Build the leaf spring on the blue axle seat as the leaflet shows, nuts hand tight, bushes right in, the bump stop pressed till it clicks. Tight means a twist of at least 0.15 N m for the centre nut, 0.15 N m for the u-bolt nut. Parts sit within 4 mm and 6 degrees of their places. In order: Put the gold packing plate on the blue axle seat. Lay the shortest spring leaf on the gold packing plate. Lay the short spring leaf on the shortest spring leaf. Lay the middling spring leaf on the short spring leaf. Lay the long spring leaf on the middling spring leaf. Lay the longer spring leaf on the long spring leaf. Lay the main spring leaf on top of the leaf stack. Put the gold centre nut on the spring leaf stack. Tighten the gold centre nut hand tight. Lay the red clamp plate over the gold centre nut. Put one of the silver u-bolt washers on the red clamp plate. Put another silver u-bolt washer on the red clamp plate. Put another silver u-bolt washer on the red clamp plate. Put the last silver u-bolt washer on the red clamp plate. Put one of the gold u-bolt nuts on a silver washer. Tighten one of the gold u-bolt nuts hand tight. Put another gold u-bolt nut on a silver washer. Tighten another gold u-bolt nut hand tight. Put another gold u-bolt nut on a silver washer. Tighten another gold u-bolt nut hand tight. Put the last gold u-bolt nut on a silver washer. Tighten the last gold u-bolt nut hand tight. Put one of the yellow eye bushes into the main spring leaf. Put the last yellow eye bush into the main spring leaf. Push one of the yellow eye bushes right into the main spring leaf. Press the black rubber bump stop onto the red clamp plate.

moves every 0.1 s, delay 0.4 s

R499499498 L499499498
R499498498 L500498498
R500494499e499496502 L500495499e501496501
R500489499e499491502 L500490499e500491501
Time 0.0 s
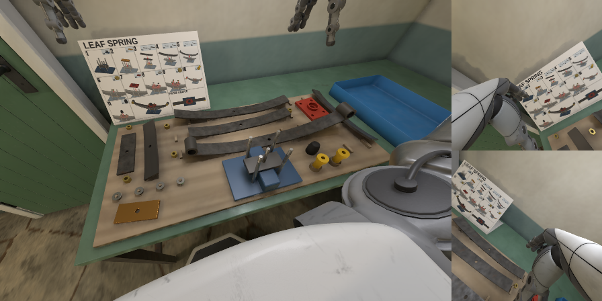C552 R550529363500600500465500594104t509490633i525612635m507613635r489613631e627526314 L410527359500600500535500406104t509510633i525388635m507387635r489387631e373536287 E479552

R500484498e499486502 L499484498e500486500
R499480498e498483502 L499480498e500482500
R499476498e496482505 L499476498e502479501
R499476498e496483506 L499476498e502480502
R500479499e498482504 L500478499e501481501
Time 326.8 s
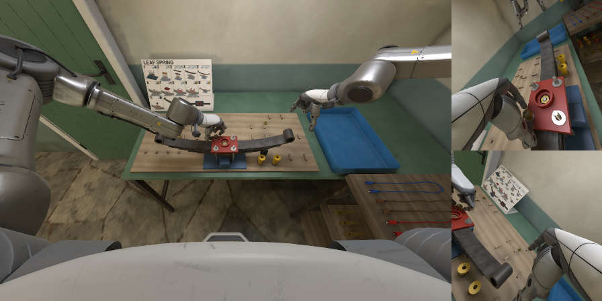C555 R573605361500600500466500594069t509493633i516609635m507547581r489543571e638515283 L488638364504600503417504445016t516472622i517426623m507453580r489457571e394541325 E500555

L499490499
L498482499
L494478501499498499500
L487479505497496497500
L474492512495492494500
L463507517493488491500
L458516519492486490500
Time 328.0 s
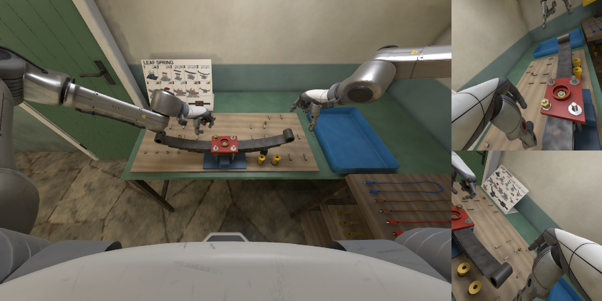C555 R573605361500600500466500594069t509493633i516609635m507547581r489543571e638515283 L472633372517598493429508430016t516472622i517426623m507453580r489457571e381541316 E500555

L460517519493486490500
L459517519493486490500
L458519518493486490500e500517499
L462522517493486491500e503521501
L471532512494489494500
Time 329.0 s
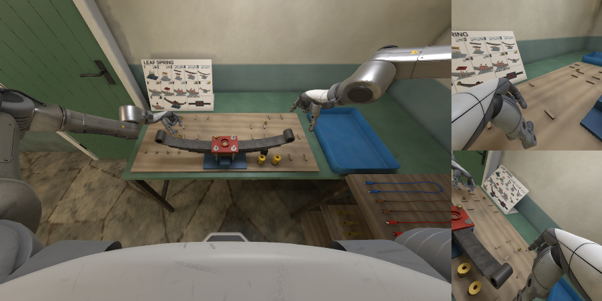C555 R573605361500600500466500594069t509493633i516609635m507547581r489543571e638515283 L434655391555582486472502404016t516472622i517426623m507453580r489457571e377560312 E500555

hold
L500499498500500500500
hold
L500499499
hold
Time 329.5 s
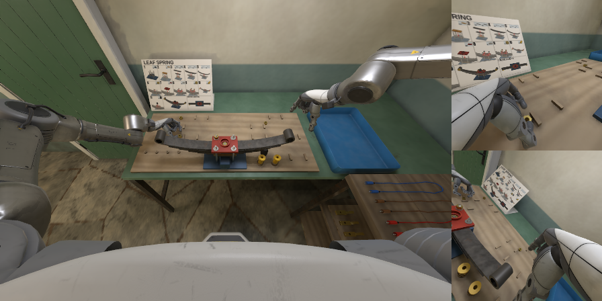C555 R573605361500600500466500594069t509493633i516609635m507547581r489543571e638515283 L433664392556582486474502404016t516472622i517426623m507453580r489457571e378566312 E500555

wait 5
L501498499
hold
hold
hold
L500505498
L500511498
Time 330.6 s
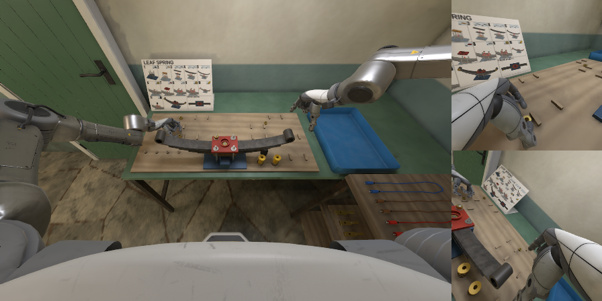C555 R573605361500600500466500594069t509493633i516609635m507547581r489543571e638515283 L433664392556582486474502404016t516472622i517426623m507453580r489457571e378566312 E500555

L500513498
L500511498
L500506499
hold
hold
Lt500499500i500501500
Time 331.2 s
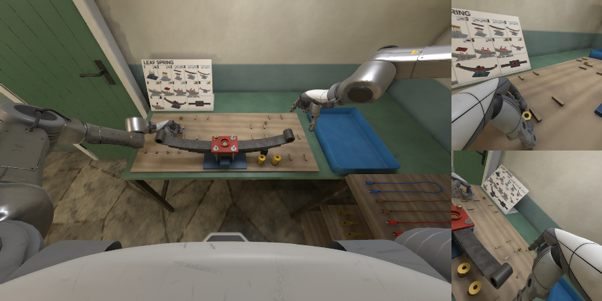C555 R573605361500600500466500594069t509493633i516609635m507547581r489543571e638515283 L433669392556582486474502404016t516472622i517426623m507453580r489457571e380570312 E500555

Lt501496500i501504500
hold
Lt501496500i501504500
Lt501496500i500504500
Lt501496500i500504500
Lt501496500i500504500
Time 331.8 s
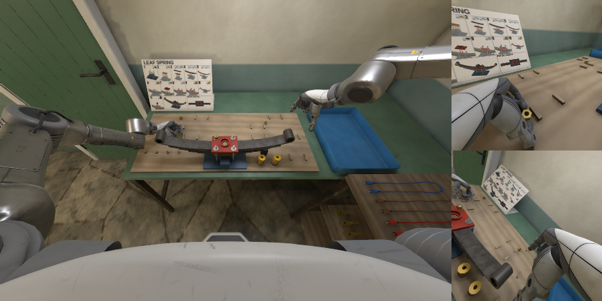C555 R573605361500600500466500594069t509493633i516609635m507547581r489543571e638515283 L433669392556582486474502404012t516469622i518429623m507453580r489457571e380571312 E500555

Lt500501500i500502500
Lt500498500i500503499m500500499
Lt500494498i501506497m500500497r500500497
Lt501490497i502509496m500500496
Lt501491497r500500497
Lt500491498m500500497r500500497
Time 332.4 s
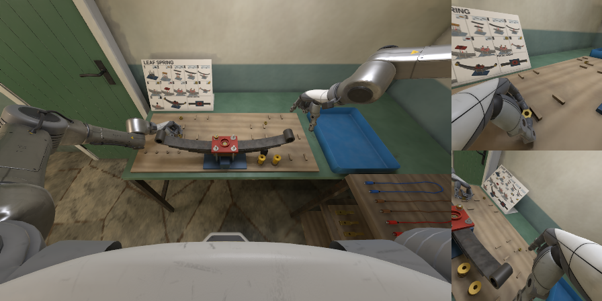C555 R573605361500600500466500594069t509493633i516609635m507547581r489543571e638515283 L433669392556582486474502404007t517466622i518433624m507453580r489457571e380571312 E500555

Lt501491498i501509497m500500497r500500497
Lt501491498m500500497r500500497
L500498498t501491497m500500497r500499497
L500493499
L500486499t500491497m500500497r500499497
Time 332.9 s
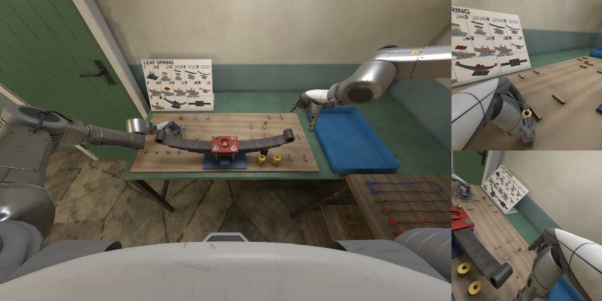C555 R573605361500600500466500594069t509493633i516609635m507547581r489543571e638515283 L433669392556582486474502404004t517464622i519434623m507453574r489456566e380571312 E500555

L501480499
L501476499t500491497m500499497r500499498
L500468498
L500461498
L501455498t500491497m500499499r500499499
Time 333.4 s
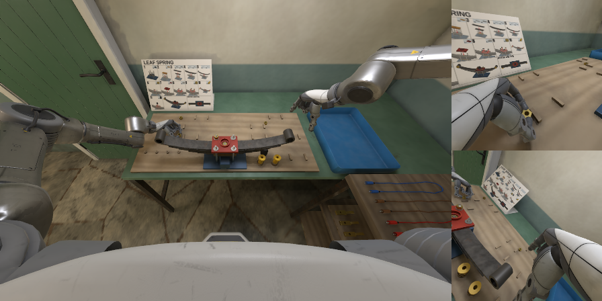C555 R573605361500600500466500594069t509493633i516609635m507547581r489543571e638515283 L433665392556582486474502403004t517464622i519434624m507453570r489455562e378567312 E500555

L504453496
L514457491
L524465485499501500500
L534475480499503500500
L540483477
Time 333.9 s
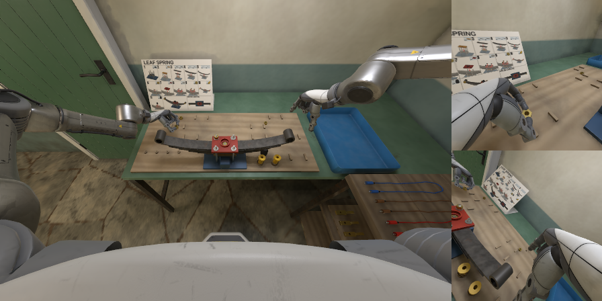C555 R573605361500600500466500594069t509493633i516609635m507547581r489543571e638515283 L434645391556582487474502403005t517464622i519434624m507451568r489454560e373551309 E500555

L542489475500503499500
L542490475500503499500
L542489475499503500500
L541489475499503500500
L542490474
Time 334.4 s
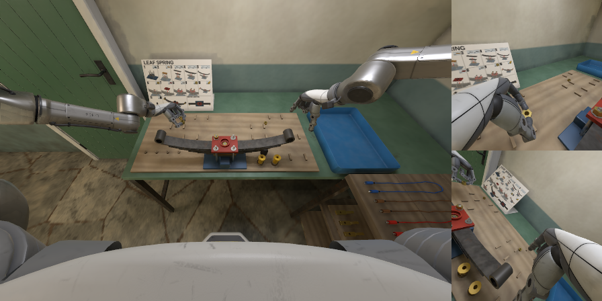C555 R573605361500600500466500594069t509493633i516609635m507547581r489543571e638515283 L451632382555582485471501404005t517464622i519434624m507451568r489454560e369546306 E500555

L542490475500502499500
L541489475500503499500
L542490475
L541493475499502500500
L542495475499503500500e520512517
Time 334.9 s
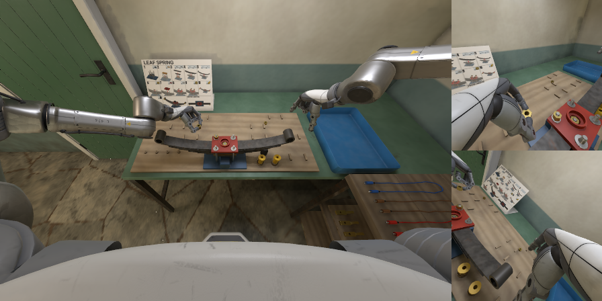C555 R573605361500600500466500594069t509493633i516609635m507547581r489543571e638515283 L473627369554582482467501405005t517464622i519434624m507451568r489454560e370554306 E500555

L542498475e523514518
L542502475500503500500
L538506477
L531509480500502499500
L519512487
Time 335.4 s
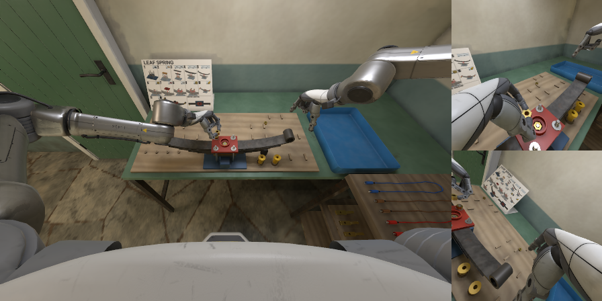C555 R573605361500600500466500594069t509493633i516609635m507547581r489543571e638515283 L495624356553582479463500407005t517464622i519434624m507451568r489454560e378561313 E500555

L508514494
L502509497500500500500
hold
L499500499
hold
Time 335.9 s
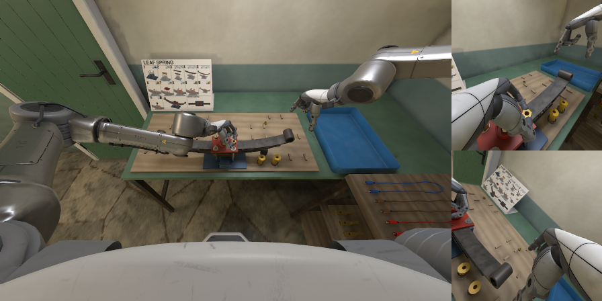C555 R573605361500600500466500594069t509493633i516609635m507547581r489543571e637515283 L508630348553582477461500408005t517464622i519434624m507451568r489454560e386572317 E500555

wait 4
Lt500491497
L498499499t500491497
Lt500491497
Lt500491497
Lt500491497
Lt500491497
Lt500491497
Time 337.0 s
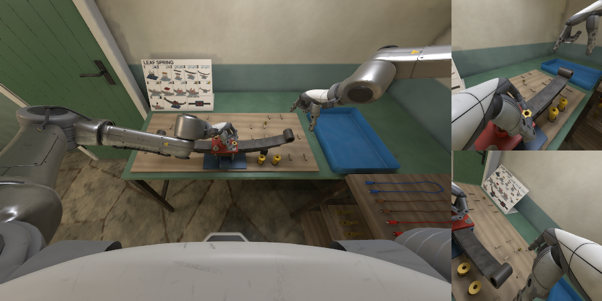C555 R573605361500600500466500594069t509493633i516609635m507547581r489543571e638515283 L508631348553582477461500408005t517464622i519434624m507451568r489454560e386573317 E500555

L499503499t500491497
L498507499t500491497
L498509499t500491497
L499508499t500491497
L499507499t500491497
L499506499t500491497
L499504499t500491497
Lt500491497
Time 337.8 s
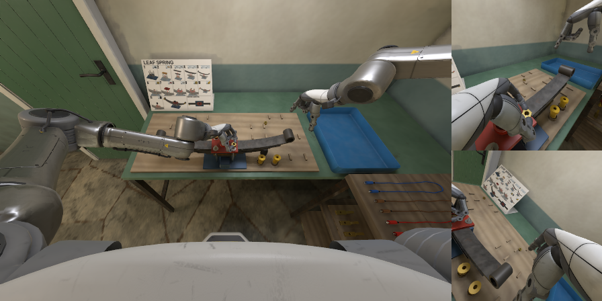C555 R573605361500600500466500594069t509493633i516609635m507547581r489543571e638515283 L508634348553582477461500408005t517464622i519434624m507451568r489454560e387576316 E500555

Lt500491497
Lt500491497
Lt500491497
Lt500491497
Lt500491497
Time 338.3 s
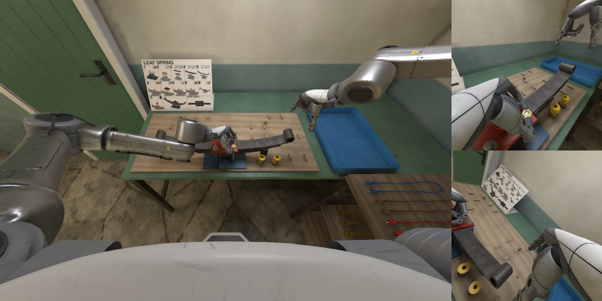C555 R573605361500600500466500594069t509493633i516609635m507547581r489543571e638515283 L508636348553582477461500408007t517466622i518433624m507451568r489454560e387577315 E500555

Lt500491497
Lt500493498i501507497
Lt500498499i500502499
Lt500501500i500499500
hold
Lt500501500i500499500
Lt500501500
Lt500503500i500497500
Lt499506500i499494500m500501504r500501503
Lt499505500m500502507r500501506
Li499497500m500502508r500501507
Lm500500507r500501506
L499499499502501503500m500500505r500501505
L500498499503502505500r500501504
L501498499505503508500m500500502r500501502e509483512
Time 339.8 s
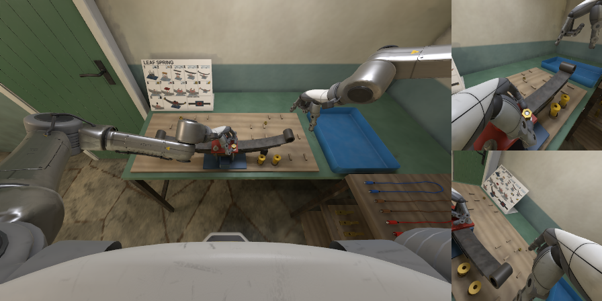C555 R573605361500600500466500594069t509493633i516609635m507547581r489543571e638515283 L508636348553582477461500408015t516472622i517426624m507453574r489455566e387578315 E500555

L500498499507504510500
L500498498508505512500
L501498498508505512500
L501497498508505512500
L500498498508505513500
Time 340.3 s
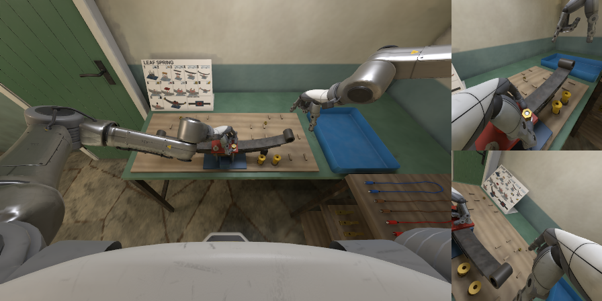C555 R573605361500600500466500594069t509493633i516609635m507547581r489543571e638515283 L508636349543588481457502410016t516472622i517426624m507453580r489456571e390572319 E500555

L500499498508505513500
L501499498508505512500e520483513
L501499498508505512500
L500498498508505511500
L500498498506504509500
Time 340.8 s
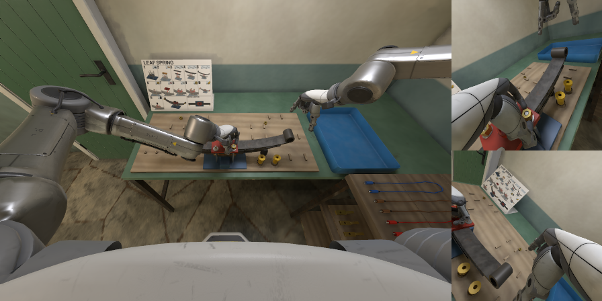C555 R573605361500600500466500594069t509493633i516609635m507547581r489543571e638515283 L507636349521597492448504414016t516472622i517426624m507453580r489457571e398564326 E500555

L499499499504503507500
L495499502502501504500
L491499504
L487499499
L488500492
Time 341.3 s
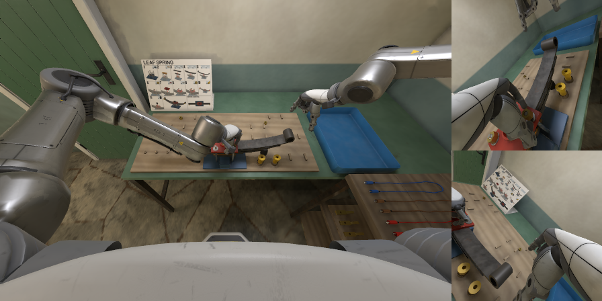C555 R573605361500600500466500594069t509493633i516609635m507547581r489543571e637515283 L507636349503600503441504419016t516472622i517426624m507453580r489457571e406557330 E500555

L502500484e503503501
L518500482e519505507
L526500495e525503509
L521500512i501507498e522497508
L501498522e503492502
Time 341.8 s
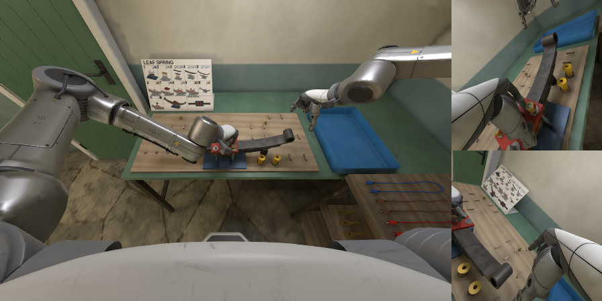C555 R573605361500600500466500594069t509493633i516609635m507547581r489543571e638515283 L504636347502600504442504419017t516472622i517424624m507453580r489457571e404557329 E500555

L481499519i500501500
L471499505
L477500487t501494499
L498500476t500498500
L517499478
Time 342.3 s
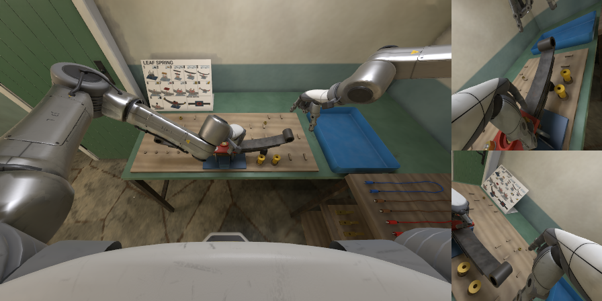C555 R572605361500600501466499594069t509493633i516609635m507547581r489543571e637515284 L508636352502600503441503419020t515476623i518427623m507453580r489457571e407556332 E500555

L526499494e525503509
L522500511e522498508
L502499522e503493502
L481499520e486492496
L470499505
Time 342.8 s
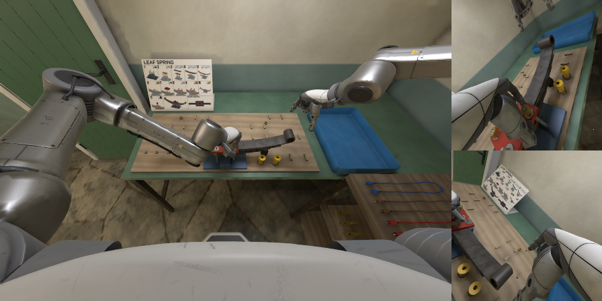C555 R573605361500600500466500594069t509493633i516609635m507547581r489543571e638515283 L509636345502600503441504419016t516472622i517425624m507453580r489457571e408559331 E500555

L477500486
L498500476
L517499478
L526499495
L522500511i501507498e522497508
